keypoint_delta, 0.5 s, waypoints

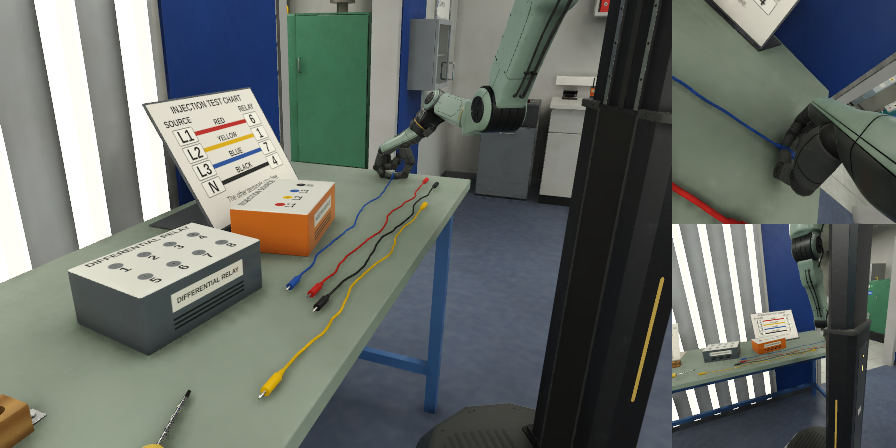R 174 402 1511, 1 100 6, -95 -1 32, 0, tips 22 44 127, 25 68 130, 8 52 82, -13 48 73. Base. Camera 400, 0 34 94, 100 0 0

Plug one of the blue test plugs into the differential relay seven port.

R470438473503499479494500480t503519490i504480487m500501494r500502495 B500500500
